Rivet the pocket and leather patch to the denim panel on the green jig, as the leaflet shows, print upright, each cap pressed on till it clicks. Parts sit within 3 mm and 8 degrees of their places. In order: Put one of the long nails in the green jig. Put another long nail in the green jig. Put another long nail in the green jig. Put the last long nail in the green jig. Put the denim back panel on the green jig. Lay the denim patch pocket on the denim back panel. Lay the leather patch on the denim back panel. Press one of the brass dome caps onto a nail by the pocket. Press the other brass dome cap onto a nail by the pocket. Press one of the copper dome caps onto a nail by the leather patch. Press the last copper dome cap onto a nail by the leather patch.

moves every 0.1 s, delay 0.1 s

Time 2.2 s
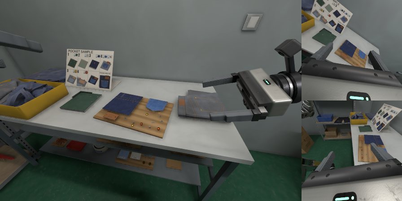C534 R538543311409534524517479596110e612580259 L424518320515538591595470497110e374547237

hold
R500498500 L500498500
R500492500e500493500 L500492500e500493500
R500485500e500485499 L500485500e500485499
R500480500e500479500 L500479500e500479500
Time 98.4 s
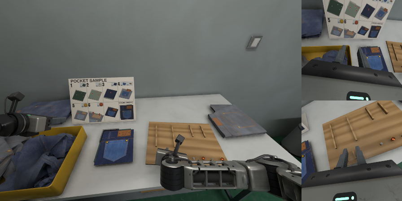C534 R527624324519567572596500474025e587588283 L403588339514561578599500483036e374555227

R546501487500517500500
R545501487500517499500
R542502487500516499500
R536502489500514500500
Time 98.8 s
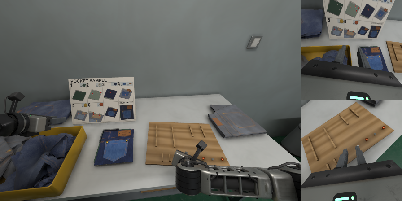C534 R547624318537567565587500450025e598586276 L403588339514561578599500483036e374555227

R530501491500511500500
R520500494500507500500
hold
R502500500
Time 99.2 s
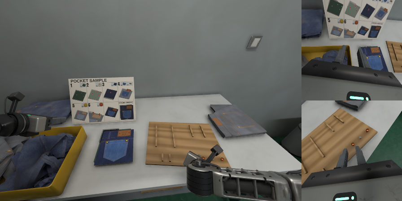C534 R558625314545567559579501439025e604583271 L403588339514561578599500483036e374555227

hold
hold
R506509508500500500497
R513518516
R515520518
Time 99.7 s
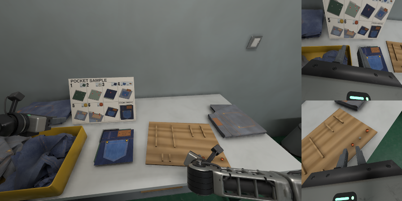C534 R560626316546567559579500438023e605582271 L403588339514561578599500483036e374555227

R513518516
R509515512
R507511508
R504505504
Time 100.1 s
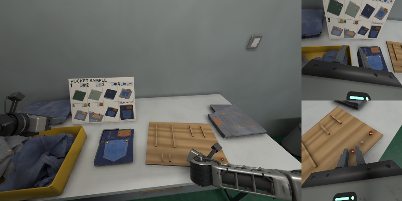C534 R565634323546567559579500438022e607581270 L403588339514561578599500483036e374555227

hold
R500500500
hold
R500500500500500500488
hold
